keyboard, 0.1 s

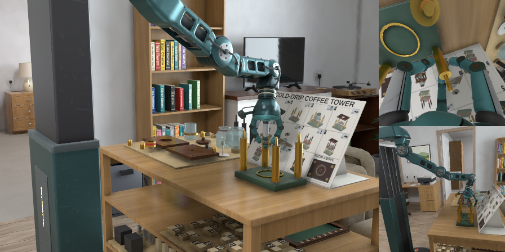R 261 336 1570, 5 96 27, 19 -28 94, 34, tips 0 -25 152, 22 13 152, -22 13 153. Base. Camera 1273, 0 18 98, 100 1 0

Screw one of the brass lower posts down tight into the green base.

> d1 q13
